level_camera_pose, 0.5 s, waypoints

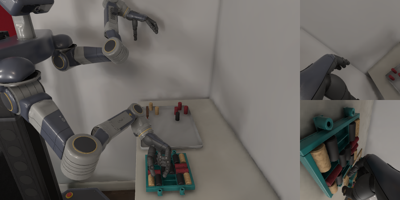R 20 559 537, -8 57 -82, 98 17 3, 13, tips 15 27 125, 16 67 126, 6 42 72, -10 40 64, -22 40 58. L -27 183 1130, 31 95 10, -95 30 8, 96, tips 15 12 123, 21 -106 124, 4 -106 125, -13 -107 122, -28 -104 102. Base. Camera 1471, -1 45 89, 100 2 0
R505640384492557418598517503013t500500500i500500500m500500500r500500500l500500500 L493546533531595510405530508096t500500500i500500500m500500500r500500500l500500500 B500500500

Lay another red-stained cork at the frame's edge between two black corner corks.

R514632409492581442599514506016t500498500i499502500m500501501r500500501l501499502
